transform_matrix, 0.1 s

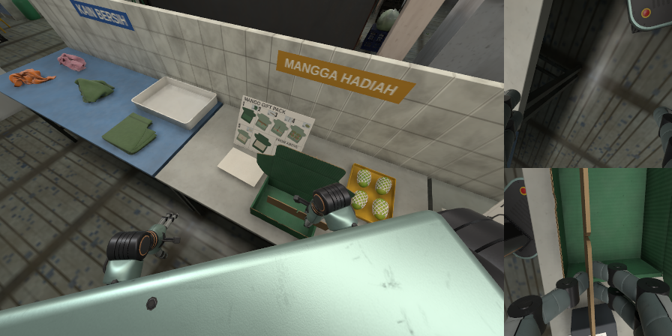R 251 -264 199, 6 -5 -100, 76 -64 8, 0, tips 0 -6 145, 12 9 146, -12 9 146. L 306 274 167, 29 0 -96, -91 30 -28, 126, tips 0 75 145, 12 -74 147, -12 -74 147. Base. Head -12 58. Camera 117 -11 854, 52 -11 -85, -21 -98 0
right matrix: 0.644 0.763 0.058 0.251 0.765 -0.642 -0.050 -0.264 -0.001 0.077 -0.997 0.199; gripper: 0.000; thumb: 0.000 -0.006 0.145; index: 0.012 0.009 0.146; middle: -0.012 0.009 0.146
left matrix: -0.284 -0.913 0.291 0.306 -0.955 0.297 -0.002 0.274 -0.085 -0.279 -0.957 0.167; gripper: 0.126; thumb: 0.000 0.075 0.145; index: 0.012 -0.074 0.147; middle: -0.012 -0.074 0.147
base: 0.000 0.000 0.000
head: -0.210 1.013

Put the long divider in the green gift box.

right matrix: 0.644 0.763 0.058 0.253 0.765 -0.642 -0.050 -0.266 -0.001 0.076 -0.997 0.197; thumb: 0.000 0.012 0.135; index: 0.012 -0.006 0.140; middle: -0.012 -0.006 0.140
left matrix: -0.284 -0.913 0.291 0.306 -0.955 0.297 0.000 0.272 -0.086 -0.278 -0.957 0.168
